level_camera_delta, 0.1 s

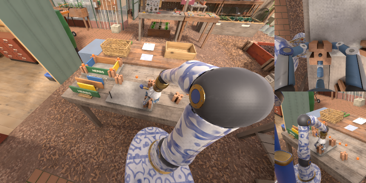R 79 552 372, -28 96 6, 67 14 73, 52, tips 0 -39 146, 33 20 146, -22 13 144. Base. Camera 642, 0 77 64, 100 0 0

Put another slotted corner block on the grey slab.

R501504500500500500485t501523493i478472487m502498499 B500500500
